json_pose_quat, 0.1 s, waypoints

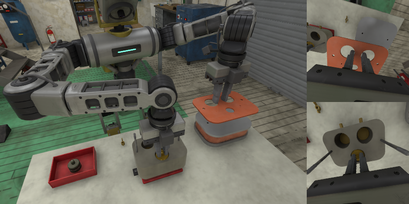R 464 -34 119, 0 0 -100, 14 99 0, 10. L 434 193 216, 0 0 -100, 14 99 0, 22. Base. Camera 734 -176 521, -74 33 -59, 43 90 -3
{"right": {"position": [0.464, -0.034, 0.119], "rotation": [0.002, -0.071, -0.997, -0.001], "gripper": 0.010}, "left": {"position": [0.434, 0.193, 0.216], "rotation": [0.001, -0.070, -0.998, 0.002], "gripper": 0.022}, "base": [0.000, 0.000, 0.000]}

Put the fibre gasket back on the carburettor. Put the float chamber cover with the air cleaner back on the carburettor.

{"right": {"rotation": [0.001, -0.072, -0.997, -0.001], "gripper": 0.040}, "left": {"position": [0.434, 0.193, 0.217], "rotation": [-0.001, -0.070, -0.998, 0.001], "gripper": 0.000}}
